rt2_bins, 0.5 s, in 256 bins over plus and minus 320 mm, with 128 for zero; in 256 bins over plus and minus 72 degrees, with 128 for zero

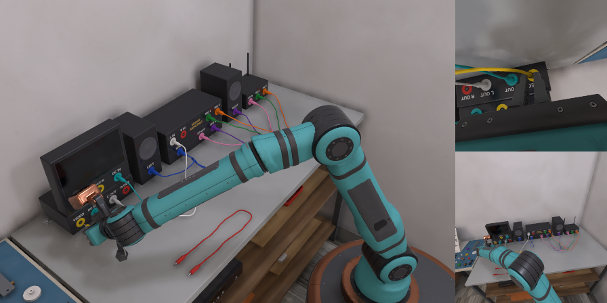R 795 561 46, 82 -6 -56, 7 100 0, 11. Camera -19 1035 955, 46 -66 -60, -83 -56 -2

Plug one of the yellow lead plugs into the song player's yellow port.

0 134 128 127 128 128 128 254
